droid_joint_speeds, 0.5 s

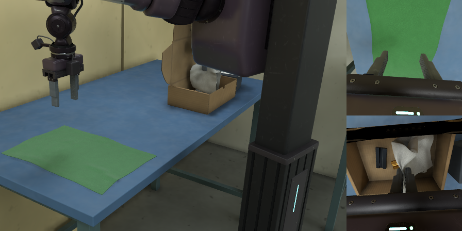R joints 112 60 -129 100 -69 7 112, 467 -352 135, 0 -1 -100, 27 -96 1, 5. L joints 115 70 -125 117 -76 3 -30, 403 326 162, 0 0 -100, 26 -96 0, 64. Torso joints 771. Base. Camera -577 897 560, 65 -67 -37, -70 -71 5

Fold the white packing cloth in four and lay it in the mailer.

[-0.44, -0.18, 0.18, 0.07, 0.19, -0.26, 0.28, 0.94, 0.01, 0.00, 0.00, 0.00, -0.01, 0.01, 0.00, 0.42, -0.003, 0.000, 0.000, 0.000]
